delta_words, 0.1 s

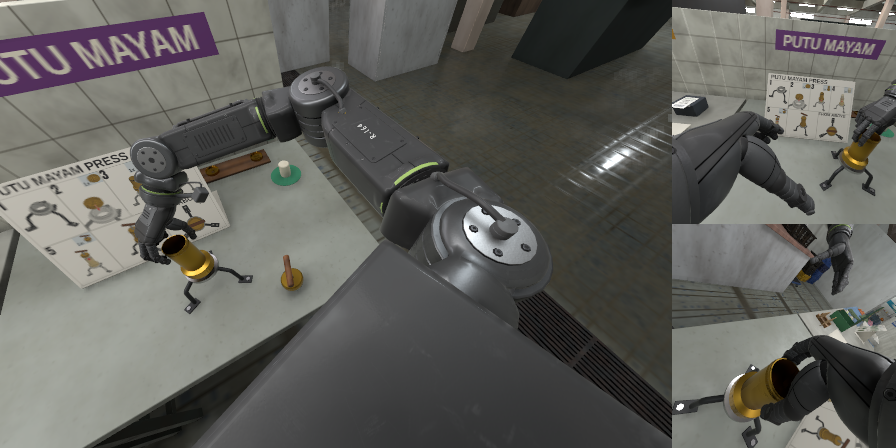R -346 435 238, 1 100 2, -57 2 -82, 56, tips 13 5 104, 20 73 105, 5 73 105, -8 34 55, -19 34 49. L -469 348 -8, 43 71 56, 79 0 -61, 81, tips 13 10 103, 18 -89 104, 3 -90 105, -11 -90 102, -24 -88 86. Base. Camera 629, 0 82 57, 100 0 0

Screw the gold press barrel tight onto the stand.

R left 1 up 1 near 3 tipnear 1 ccw 33 open 1t500500500i500500500m500500500r500500500l500500499 L left 1 near 1 tipaway 0 B500500500
